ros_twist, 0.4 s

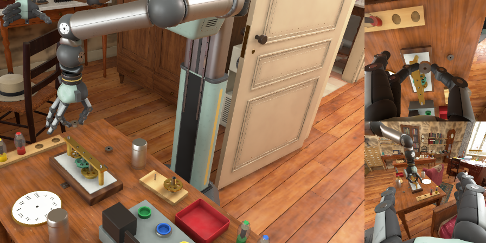R 535 -347 357, 41 91 -7, 91 -40 8, 126, tips 0 -75 145, 23 74 147, 0 74 147, -23 74 147. L 594 66 143, 0 -1 -100, -98 18 0, 21, tips 0 20 144, 23 -78 145, 0 -19 146, -23 -87 141. Base. Camera 1090 978 791, -64 -57 -52, -71 70 10

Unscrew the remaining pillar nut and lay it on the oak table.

right_twist: {linear: {x: 0.001, y: 0.001, z: 0.000}, angular: {x: 0.00, y: 0.00, z: 0.00}}
right_gripper: {position: 0.126}
right_thumb: {thumb_x: 0.000, thumb_y: 0.000, thumb_z: 0.000}
right_index: {index_x: 0.000, index_y: 0.000, index_z: 0.000}
right_middle: {middle_x: 0.000, middle_y: 0.000, middle_z: 0.000}
right_ring: {ring_x: 0.000, ring_y: 0.000, ring_z: 0.000}
left_twist: {linear: {x: -0.116, y: -0.056, z: -0.112}, angular: {x: -0.01, y: 0.00, z: -1.84}}
left_gripper: {position: 0.006}
left_thumb: {thumb_x: 0.000, thumb_y: 0.000, thumb_z: 0.000}
left_index: {index_x: 0.000, index_y: 0.000, index_z: 0.000}
left_middle: {middle_x: 0.000, middle_y: 0.000, middle_z: 0.000}
left_ring: {ring_x: 0.000, ring_y: 0.000, ring_z: 0.000}
cmd_vel: {linear: {x: 0.000, y: 0.000}, angular: {z: 0.000}}
